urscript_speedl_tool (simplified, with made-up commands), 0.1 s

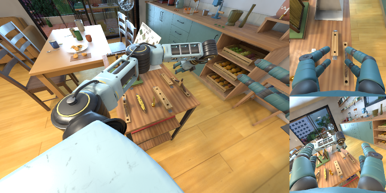R 290 154 177, -9 7 99, 92 38 5, 112, tips 19 -66 131, 19 66 131, -19 66 131, -19 -66 131. L 222 382 549, -23 80 55, 93 1 38, 37, tips 18 27 131, 19 -26 131, -19 -26 131, -19 27 131. Base. Head 49 50. Camera 540, 0 77 64, 100 0 0

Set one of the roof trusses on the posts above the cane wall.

right: speedl(in_tool([0.000, 0.000, 0.000, 0.00, 0.00, 0.00]), a=5)
right: rq_move(0)
right: set_thumb([0.000, 0.000, 0.000])
right: set_index([0.000, 0.000, 0.000])
right: set_middle([0.000, 0.000, 0.000])
right: set_ring([0.000, 0.000, 0.000])
left: speedl(in_tool([-0.124, 0.092, 0.044, 0.01, -0.12, -0.03]), a=5)
left: rq_move(171)
left: set_thumb([0.000, 0.000, 0.000])
left: set_index([0.000, 0.000, 0.000])
left: set_middle([0.000, 0.000, 0.000])
left: set_ring([0.000, 0.000, 0.000])
set_base([0.000, 0.000, 0.00])
set_head([0.00, 0.00])
